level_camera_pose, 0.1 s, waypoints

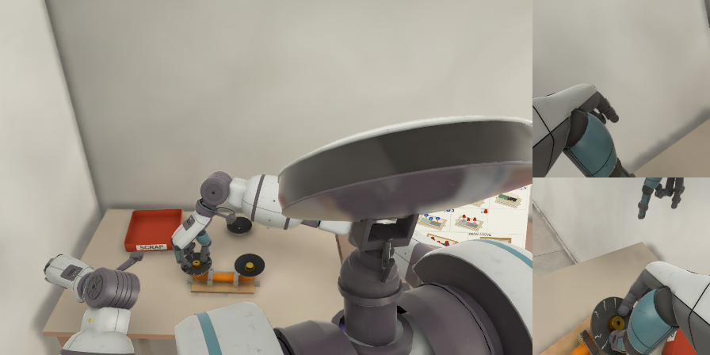R -181 880 821, 12 99 5, -89 13 -43, 15, tips 21 34 153, 23 83 155, 9 55 93. L -461 789 647, -35 86 36, 87 44 -22, 72, tips 21 5 153, 22 -121 154, 8 -54 93. Base. Camera 980, 2 57 82, 100 -4 0
R455720455512599505411513457015t500500500i500500500m500500500 L385697412465586536587544478072t500500500i500500500m500500500 B500500500

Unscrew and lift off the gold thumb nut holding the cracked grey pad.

R455721455502600500410502457014m500500499 L385697412466586537587544478072t500499500
